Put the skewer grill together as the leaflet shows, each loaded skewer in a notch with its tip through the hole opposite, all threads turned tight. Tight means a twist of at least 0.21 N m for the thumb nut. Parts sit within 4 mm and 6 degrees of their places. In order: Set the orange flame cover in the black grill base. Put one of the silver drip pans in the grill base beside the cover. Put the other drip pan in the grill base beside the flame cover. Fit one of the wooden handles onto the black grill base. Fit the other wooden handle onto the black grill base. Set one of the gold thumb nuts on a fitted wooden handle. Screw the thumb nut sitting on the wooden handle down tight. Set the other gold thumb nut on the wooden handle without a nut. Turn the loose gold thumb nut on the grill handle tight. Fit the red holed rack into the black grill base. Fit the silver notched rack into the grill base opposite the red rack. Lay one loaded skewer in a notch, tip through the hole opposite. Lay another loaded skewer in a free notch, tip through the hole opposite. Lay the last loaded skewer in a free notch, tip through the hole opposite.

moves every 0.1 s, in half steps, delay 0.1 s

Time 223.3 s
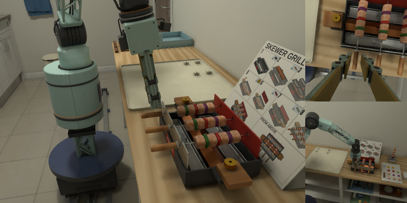C527 R500585423515599502518500402030e439437507

R459426491
R453436490
R457452490
R472466495
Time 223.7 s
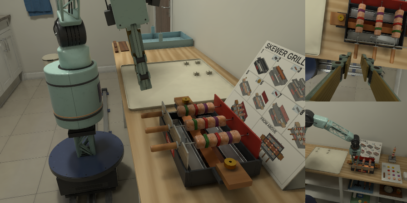C527 R492569422515599502518499402030e431431513

R486486498
hold
R500500500
hold
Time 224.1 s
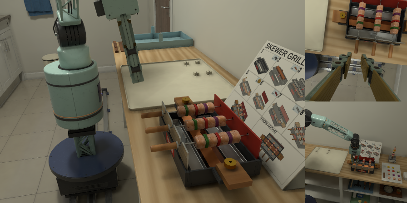C527 R488565421515599503518500402030e428429514

hold
hold
hold
hold
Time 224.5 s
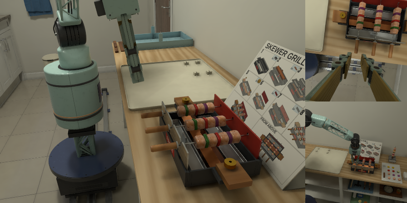C527 R488565421515599503518500402030e429429514

hold
hold
hold
hold
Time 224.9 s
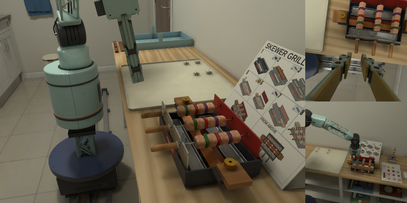C527 R488565421515599503518500402030e429429514

done
